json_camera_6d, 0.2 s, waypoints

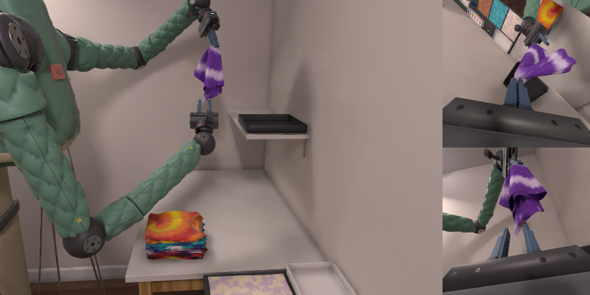R -69 -182 1296, -2 -81 59, 100 1 4, 28. L -23 -417 1289, 31 93 -17, -39 29 88, 2. Base. Camera 1472, 2 -96 -27
{"right": {"position": [-0.069, -0.182, 1.296], "rotation": [0.039, -0.591, -0.805, 0.999, 0.006, 0.044], "gripper": 0.028}, "left": {"position": [-0.023, -0.417, 1.289], "rotation": [-0.867, 0.210, -0.453, -0.388, 0.288, 0.876], "gripper": 0.002}, "base": [0.000, 0.000, 0.000]}

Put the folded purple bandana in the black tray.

{"right": {"position": [-0.069, -0.191, 1.302], "rotation": [0.033, -0.593, -0.804, 0.999, 0.000, 0.041], "gripper": 0.028}, "left": {"position": [-0.024, -0.417, 1.289], "rotation": [-0.867, 0.210, -0.452, -0.387, 0.288, 0.876], "gripper": 0.000}, "base": [0.000, -0.001, 0.000]}
